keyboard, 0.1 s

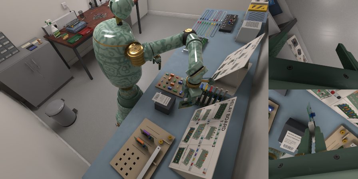R 210 656 439, -1 100 -1, 18 -1 -98, 9. L 96 991 1122, 0 100 0, -43 0 90, 110. Base. Camera 1697, -12 77 63, 99 15 0

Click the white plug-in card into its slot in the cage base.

R> d21 r4 w9 q5 x9
